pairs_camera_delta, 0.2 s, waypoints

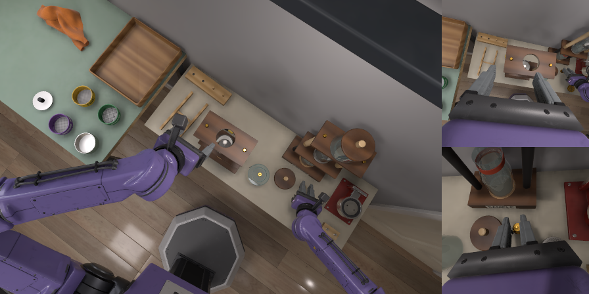R 334 156 973, 27 -52 81, 92 40 -5, 22. L -64 -20 634, 32 -34 89, 82 56 -8, 78. Base. Camera 1794, 0 -14 -99

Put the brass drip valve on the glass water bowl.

R: position x=+0 y=+0 z=+0 grip=-22 | L: position x=+0 y=+0 z=+0 | base forward=+0 left=+0 turn_left=+0.0
